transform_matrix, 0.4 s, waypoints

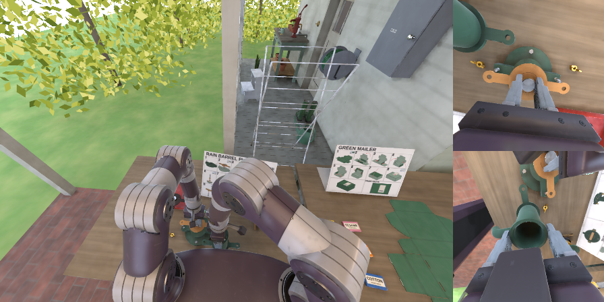R 243 56 208, 0 0 -100, 100 -1 0, 74. L 321 187 98, -20 0 -98, 1 100 -1, 27. Base. Camera 23 9 955, 69 6 -72, 9 -100 0
right matrix: 0.007 1.000 0.000 0.243 1.000 -0.007 0.004 0.056 0.004 0.000 -1.000 0.208; gripper: 0.074
left matrix: -0.979 0.007 -0.204 0.321 0.008 1.000 -0.004 0.187 0.204 -0.005 -0.979 0.098; gripper: 0.027
base: 0.000 0.000 0.000

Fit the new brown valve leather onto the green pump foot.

right matrix: 0.007 1.000 0.001 0.243 1.000 -0.007 0.002 0.056 0.002 0.001 -1.000 0.211; gripper: 0.064
left matrix: -0.979 0.002 -0.202 0.312 0.002 1.000 0.000 0.186 0.202 -0.001 -0.979 0.075; gripper: 0.000
base: -0.001 0.000 0.000
